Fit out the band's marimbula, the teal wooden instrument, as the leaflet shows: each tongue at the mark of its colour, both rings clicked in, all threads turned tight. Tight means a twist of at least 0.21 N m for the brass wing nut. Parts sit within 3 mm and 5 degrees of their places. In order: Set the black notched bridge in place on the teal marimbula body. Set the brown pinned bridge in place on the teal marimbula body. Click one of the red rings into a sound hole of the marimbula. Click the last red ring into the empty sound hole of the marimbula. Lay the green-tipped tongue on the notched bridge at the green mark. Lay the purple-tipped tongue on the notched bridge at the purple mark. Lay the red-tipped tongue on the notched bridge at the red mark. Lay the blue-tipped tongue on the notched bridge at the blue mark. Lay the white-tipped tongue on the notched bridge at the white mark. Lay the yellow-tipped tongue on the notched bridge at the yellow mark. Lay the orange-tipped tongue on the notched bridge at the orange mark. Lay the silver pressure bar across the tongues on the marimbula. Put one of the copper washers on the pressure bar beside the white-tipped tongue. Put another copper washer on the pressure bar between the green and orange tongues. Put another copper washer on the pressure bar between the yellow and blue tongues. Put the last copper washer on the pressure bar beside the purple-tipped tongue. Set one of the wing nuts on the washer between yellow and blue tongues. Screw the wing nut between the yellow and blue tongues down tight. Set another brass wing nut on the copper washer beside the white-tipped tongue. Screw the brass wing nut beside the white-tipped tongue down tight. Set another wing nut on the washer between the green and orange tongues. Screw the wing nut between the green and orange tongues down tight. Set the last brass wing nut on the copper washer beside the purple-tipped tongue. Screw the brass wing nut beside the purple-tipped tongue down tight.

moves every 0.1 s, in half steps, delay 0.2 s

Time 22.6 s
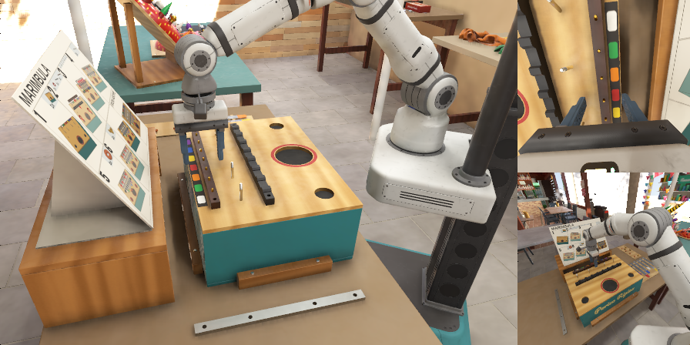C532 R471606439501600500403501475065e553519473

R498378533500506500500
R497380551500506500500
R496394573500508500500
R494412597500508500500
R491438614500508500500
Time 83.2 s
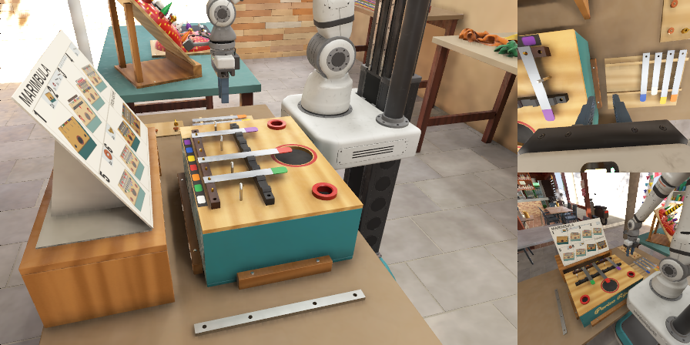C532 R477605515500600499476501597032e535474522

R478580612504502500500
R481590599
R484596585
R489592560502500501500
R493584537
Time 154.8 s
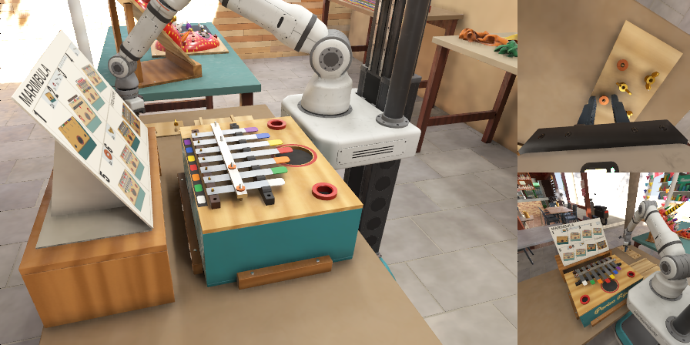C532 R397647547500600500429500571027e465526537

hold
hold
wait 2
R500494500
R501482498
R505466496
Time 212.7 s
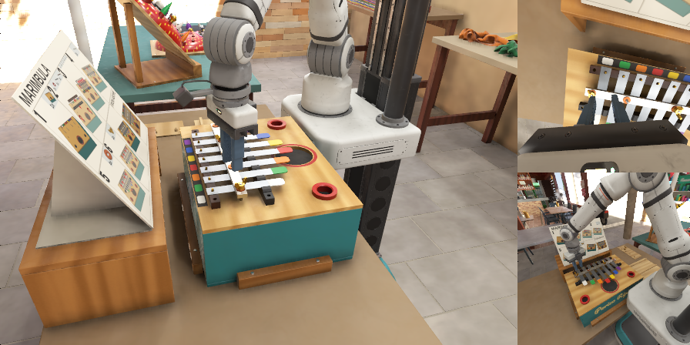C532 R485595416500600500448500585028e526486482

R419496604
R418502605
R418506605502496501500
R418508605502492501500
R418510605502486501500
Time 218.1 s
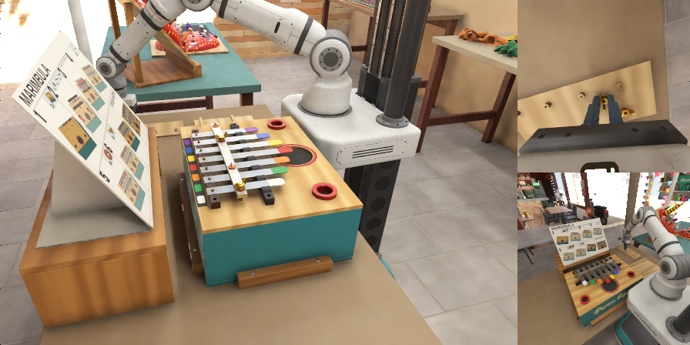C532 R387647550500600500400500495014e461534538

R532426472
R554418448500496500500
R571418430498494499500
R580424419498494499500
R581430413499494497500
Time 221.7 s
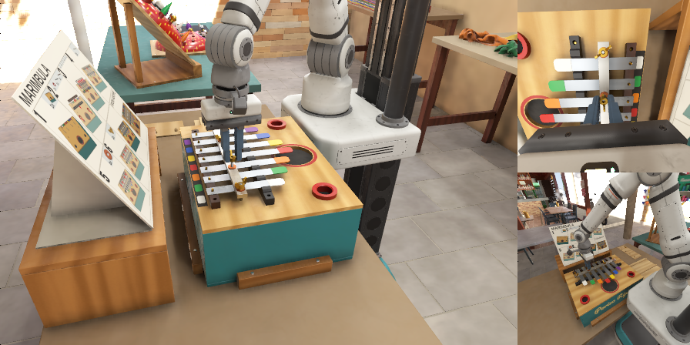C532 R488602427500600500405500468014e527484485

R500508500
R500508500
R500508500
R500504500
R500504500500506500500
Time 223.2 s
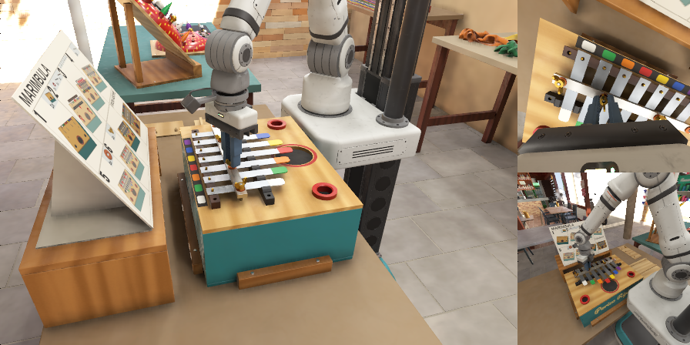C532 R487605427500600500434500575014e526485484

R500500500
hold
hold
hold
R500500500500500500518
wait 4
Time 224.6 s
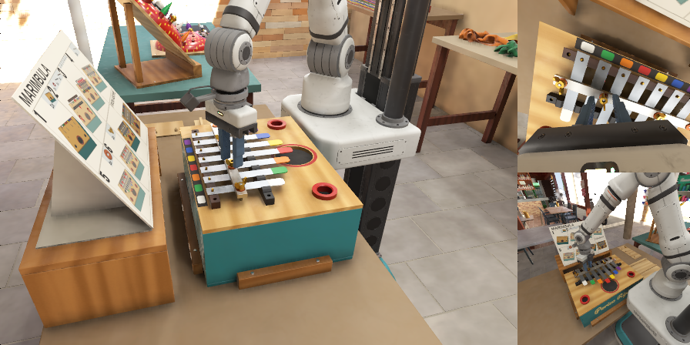C532 R487603427500600500435500576032e527484485

R460500505500482500500
R470500520500476500500
R484500532500474500500
R503500540500472500500
R521498540500472500500
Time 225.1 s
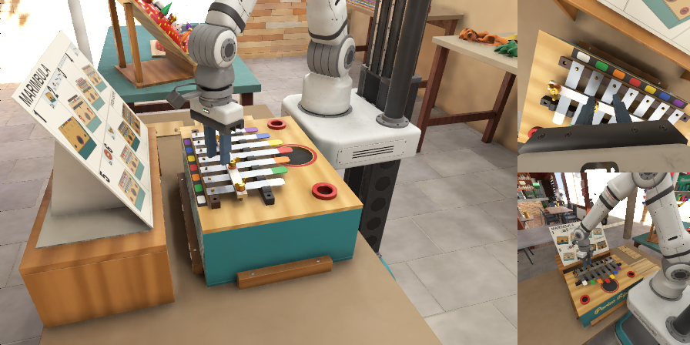C532 R479603428500600500426500567032e523485486

R534500526502472501500
R539500508502474501500
R532500484500474500500
R522500464500474500500
R504500452500472500500
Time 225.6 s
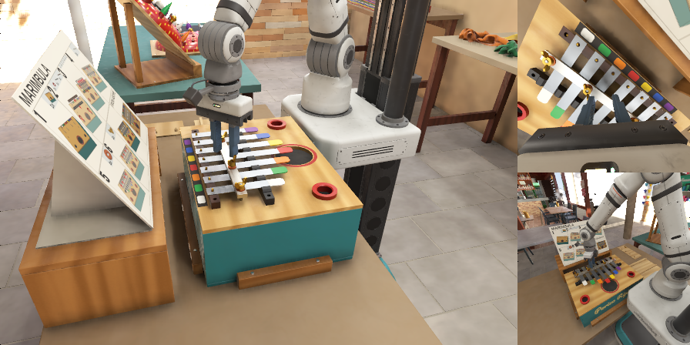C532 R485603434500600500412500548031e527482489

R487502445501472498500
R472500457498474499500
R463500472500474500500
R463500500500474500500
R469500519500474500500
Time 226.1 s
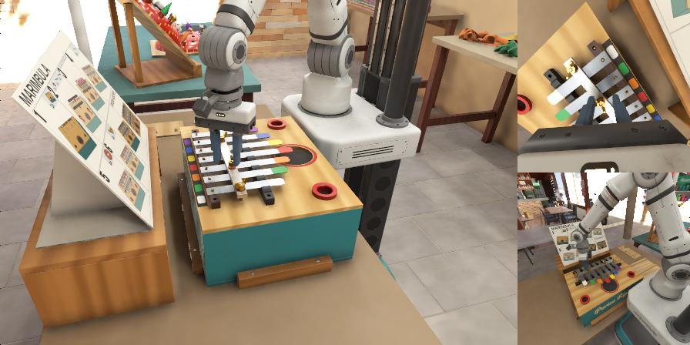C532 R483603423500600500403500525032e524486482

R482500536500474500500
R497500546499474502500
R514500540499474502500
R528500527500474500500
R536500502502474501500
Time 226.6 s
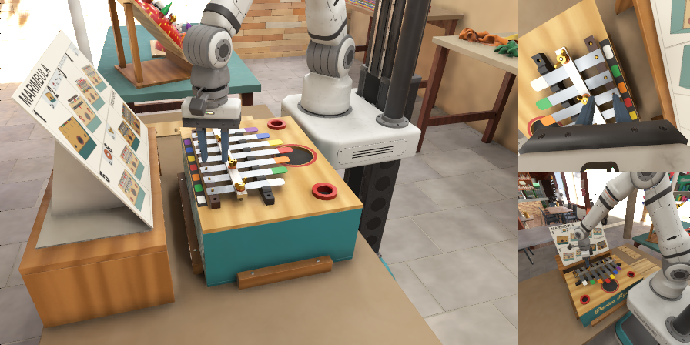C532 R479603430500600500400500502032e523484486

R538500482502472501500
R530500462501472498500
R518500448501474498500
R500500447500474500500
R485500457500474500500
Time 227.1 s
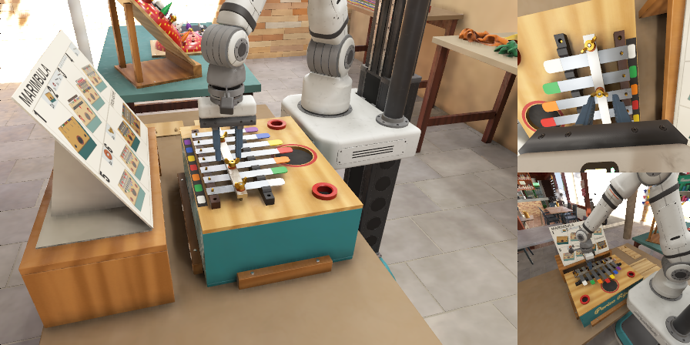C532 R486603427500600501402500479032e526485484

R470500481498474499500
R462500499498474499500
R465500522497474501500
R475500536499474502500
R492500543499474502500
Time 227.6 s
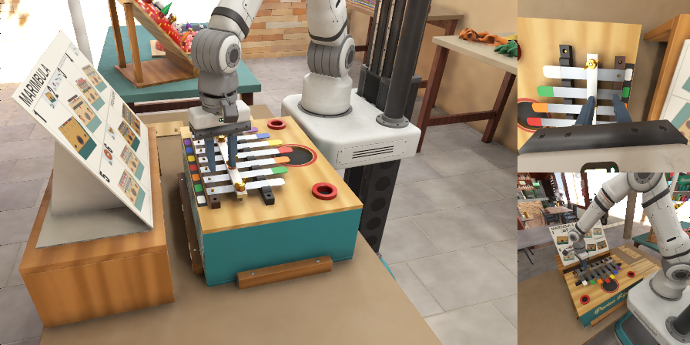C532 R481603421501600501410501457032e522487481

R508500539502474501500
R528500520502472501500
R544500504502472501500
R548500484500474500500
R544498467500474500500
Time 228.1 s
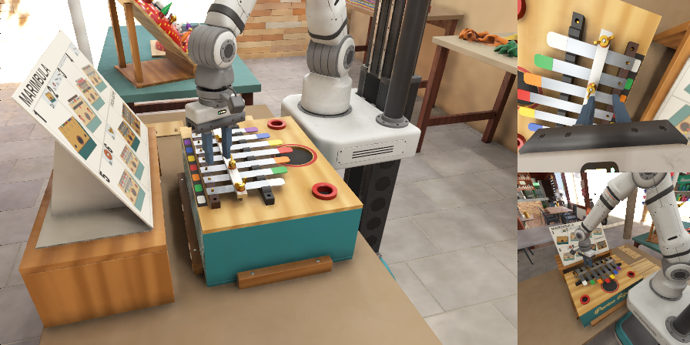C532 R482603428500600500423500437031e525485485

R529500457501474498500
R509500455501474498500
R485500466499474497500
R471500479498474499500
R460500498497474501500
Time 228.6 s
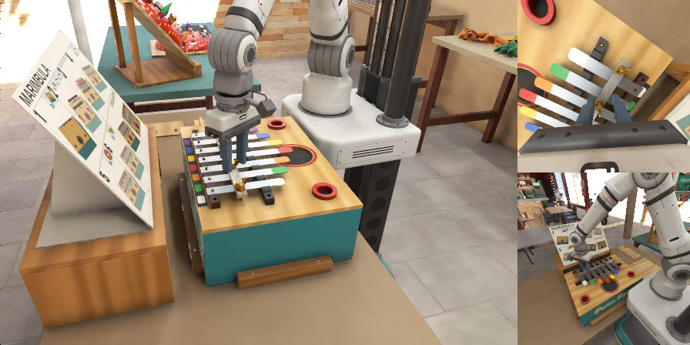C532 R488603420500600501439501421032e526487480

R458500518500474500500
R469500531500474500500
R488500537500472500500
R515500534499472502500
R534500526500474500500
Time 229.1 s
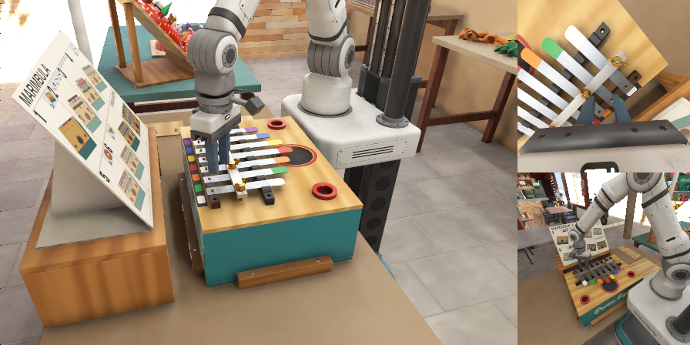C532 R480603422501600500459501409031e523487482

R547500510502474501500
R553500495502474501500
R531506497500482500500
R497512510
R481514514
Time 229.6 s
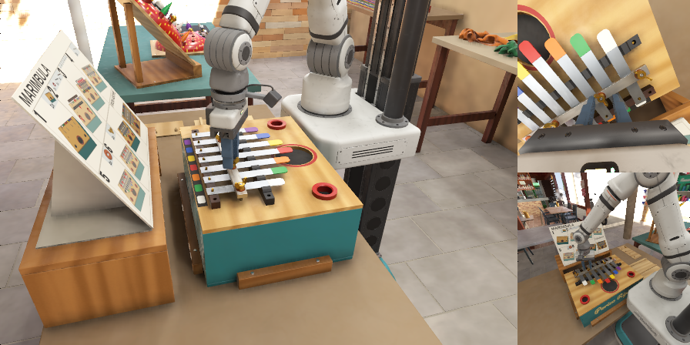C532 R490603425499600500482500402032e528484484

R489506508
hold
hold
R500500500500500500468
R500500500
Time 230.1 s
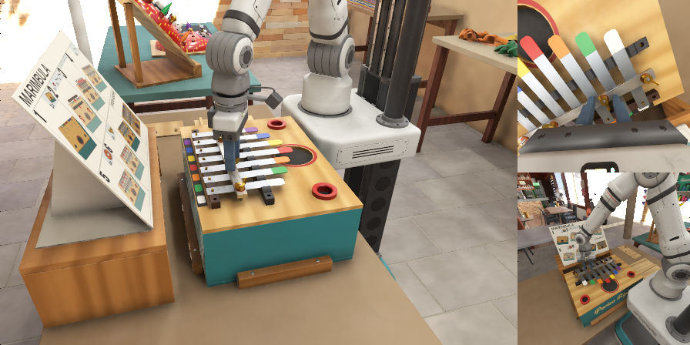C532 R488605427500600500483500401032e526485484

hold
hold
hold
hold
hold
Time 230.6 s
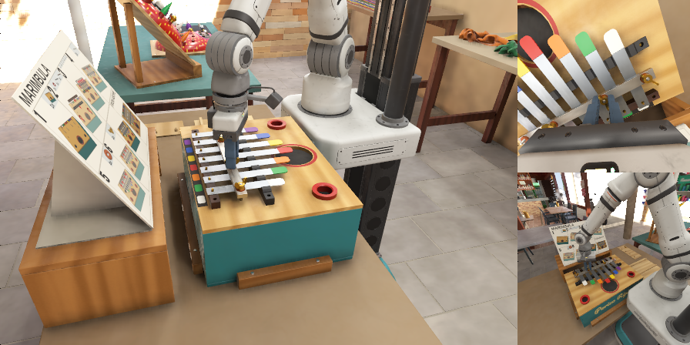C532 R487605427500600500483500401013e526485484

R499500502500516500500
R499500502500536500500
R499500502500566500500
R499500502501592498500
R499500502501606498500
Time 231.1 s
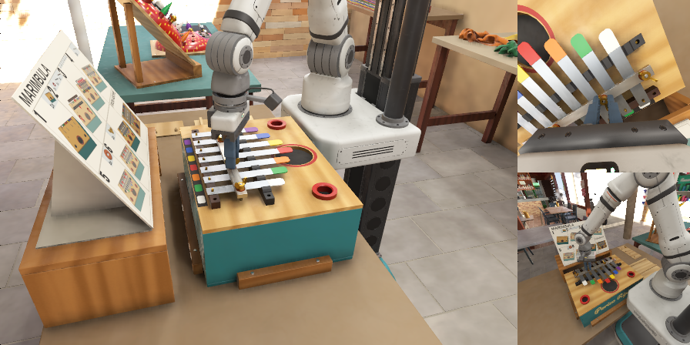C532 R487605427500600500467500406013e526485484

R499500502500610500500
R499500502502604501500
R499500502500594500500
R499500502500586500500
R499498502501584498500
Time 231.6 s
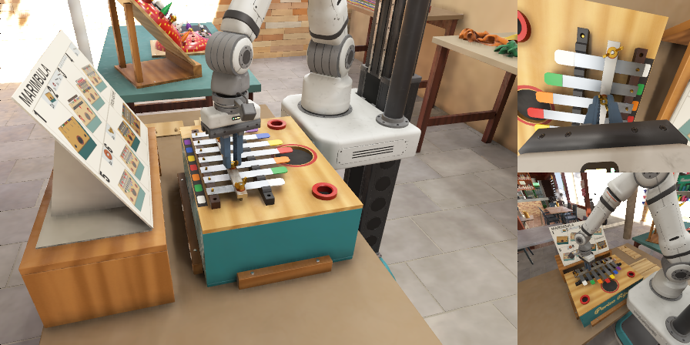C532 R487605427500600500406500467013e526485484

R501498503501586498500
R501498503500586500500
R501498503500584500500
R501498503500584500500
R501498503501586498500
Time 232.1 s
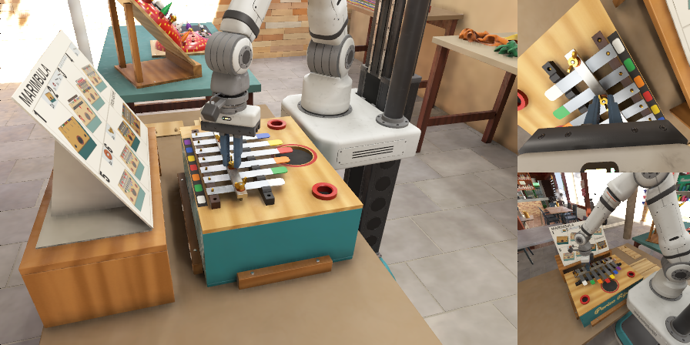C532 R487606427500600500408500539013e526485484

R501498503501586498500
R501498503501568498500
R502498501500548500500
R502498501500534500500
R500500500500498500500
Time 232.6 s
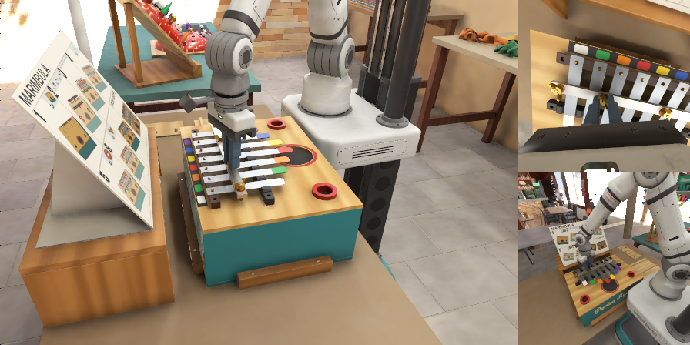C532 R487606427500600500451500587013e526485484

hold
hold
hold
hold
R500500500500498500515
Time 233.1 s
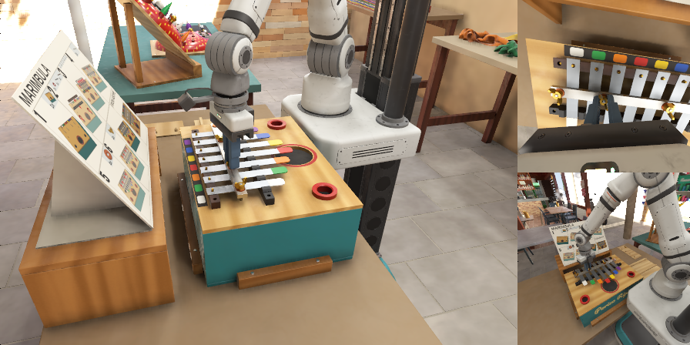C532 R487606427500600500453500588013e526485484

hold
hold
hold
R500498500
R500484500
R499466502
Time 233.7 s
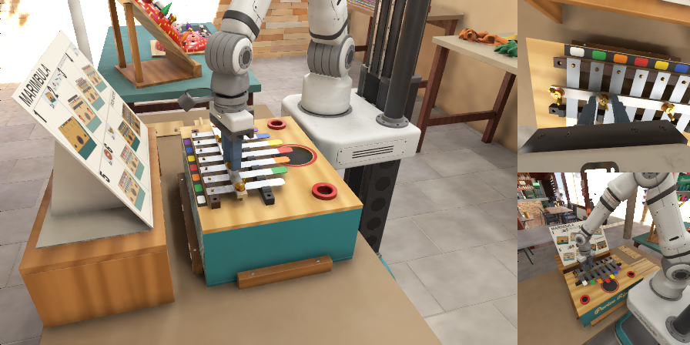C532 R487606427500600500452500588028e526485484

R485454519
R465452542
R438462569500502500500
R421476588
R412490600500502500500
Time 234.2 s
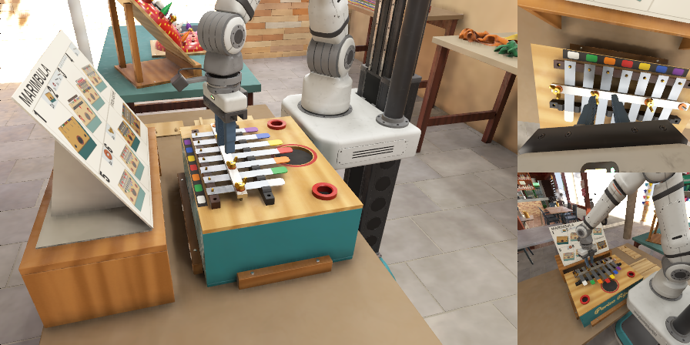C532 R481596434500600500453500588028e527481492

R408498602500504500500
R408502602502504501500
R408506602
R408510602502502501500
R408512602502504501500
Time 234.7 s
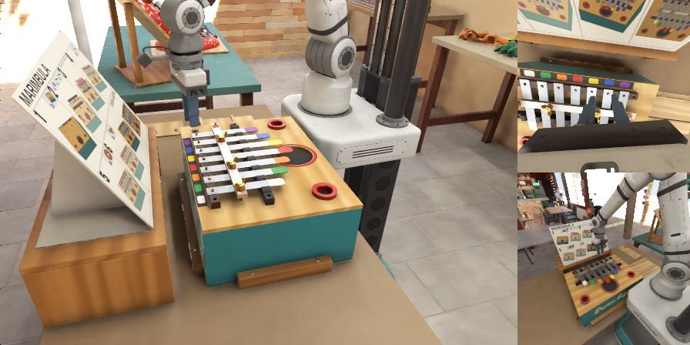C532 R459595460500600500455501589028e520480502

R408514602
R408516602502502501500
R406518601501502503500
R406520601501504503500
R409524600502504501500
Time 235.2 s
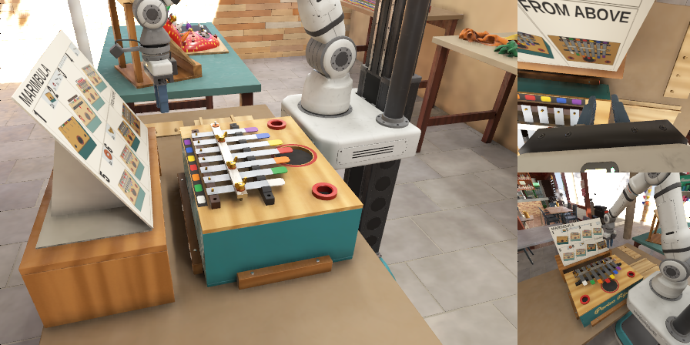C532 R436598487501600499457501590028e507485509

R409526600
R409528600502502501500
R409530600
R412534600502504501500
R412538600
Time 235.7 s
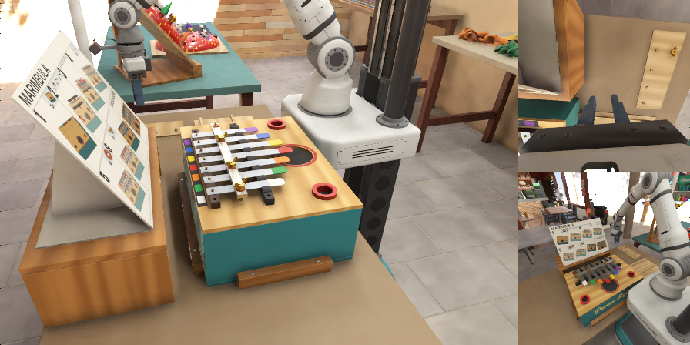C532 R414605513501600500459500591028e490494519

R411542597501504503500
R414546596
R415552594500504500500
R416558593
R422568585502502501500
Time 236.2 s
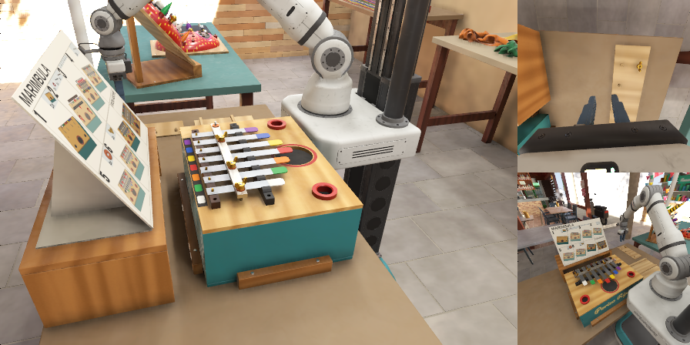C532 R393615538501600500462501593028e473512531

R432574576501502503500
R447576557
R464576539
R480566519
R492550507
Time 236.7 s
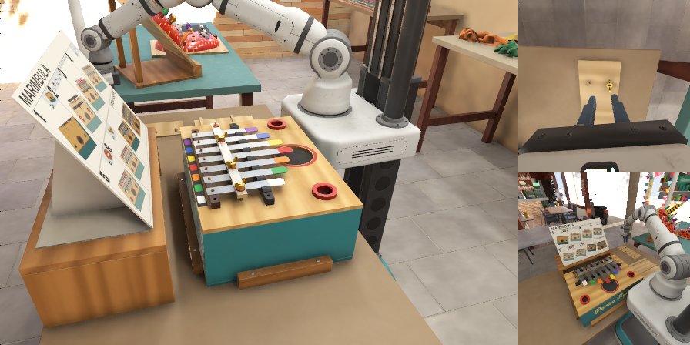C532 R378633556501600499464501593028e460536540

R497528501
R500512500
hold
hold
R500510500500504500500
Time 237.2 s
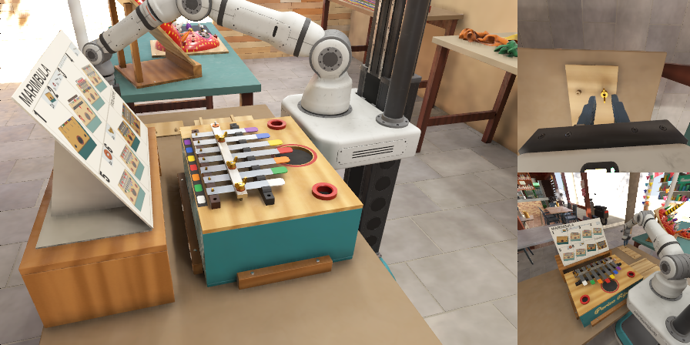C532 R377640557500600500464500593028e459542541

R502522501
R503530502502504501500
R503530504502504501500
R503528502
R502522501
R500512500
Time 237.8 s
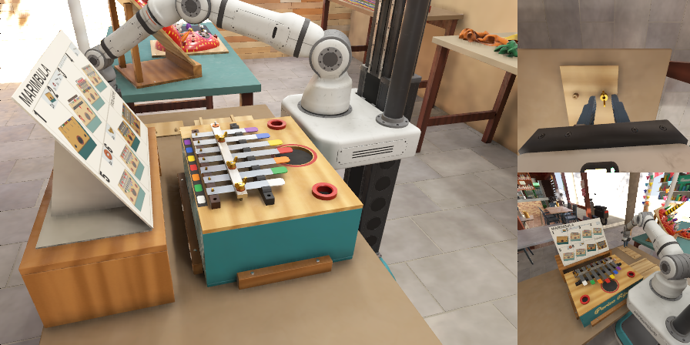C532 R377646557500600501467500594028e458545541

hold
hold
hold
R502498501500500500472
hold
hold
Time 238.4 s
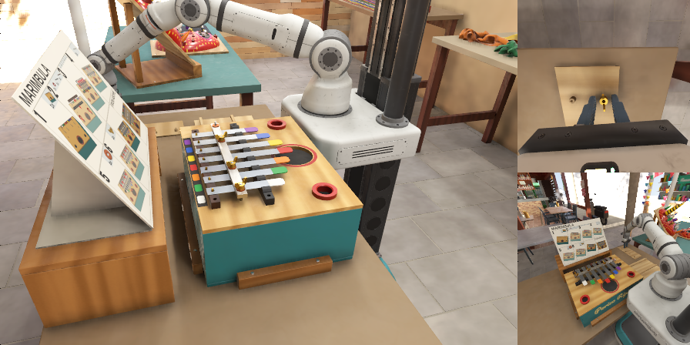C532 R377649557500600501467499594028e457546541

R500500500
hold
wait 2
R500498500
R500494500
R500480500
